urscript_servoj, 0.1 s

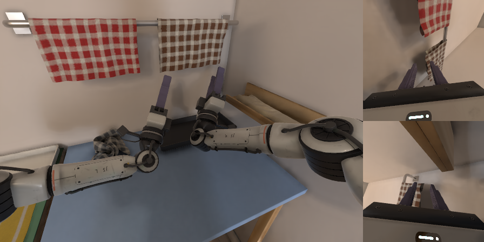R joints 90 5 -124 59 -20 -88 61, 756 -133 254, 79 -26 55, 60 24 -76, 45. L joints 70 24 -91 85 -64 -66 13, 682 53 245, 80 -18 57, -60 -24 76, 45. Torso joints 196. Base. Head 0 32. Camera 160 0 426, 85 0 -53, 0 -100 0
servoj([1.5740, 0.0910, -2.1619, 1.0251, -0.3525, -1.5417, 1.0581]) # right
rq_move(166) # right
servoj([1.2232, 0.4259, -1.5925, 1.4827, -1.1183, -1.1437, 0.2286]) # left
rq_move(165) # left
set_torso([0.196])
set_base([0.000, 0.000, 0.0000])
set_head([0.0004, 0.5589])

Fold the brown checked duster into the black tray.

servoj([1.5609, 0.0763, -2.1583, 0.9831, -0.3634, -1.5380, 1.0821]) # right
servoj([1.2264, 0.4212, -1.5988, 1.4580, -1.1462, -1.1422, 0.2457]) # left
set_base([0.000, 0.000, 0.0002])
set_head([0.0004, 0.5600])
